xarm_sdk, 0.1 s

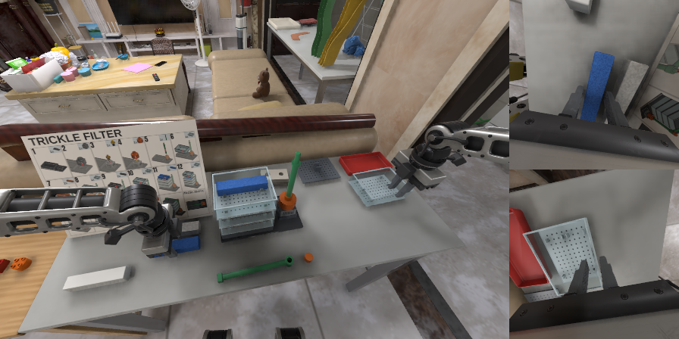R 458 -454 837, 0 0 -100, -98 -19 0, 22. L 322 217 790, 0 0 -100, 99 16 0, 39. Base. Camera 119 -2 1313, 67 -2 -74, -3 -100 0
right.set_servo_cartesian([457.5, -453.6, 837.2, 179.9, 0.0, -78.9])
right.set_gripper_position(167)
left.set_servo_cartesian([321.9, 216.6, 790.1, 180.0, 0.0, 99.0])
left.set_gripper_position(302)
base.move(0.0, 0.0, 0.0)

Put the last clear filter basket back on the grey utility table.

left.set_servo_cartesian([322.0, 216.4, 790.1, 180.0, -0.1, 99.0])
left.set_gripper_position(0)
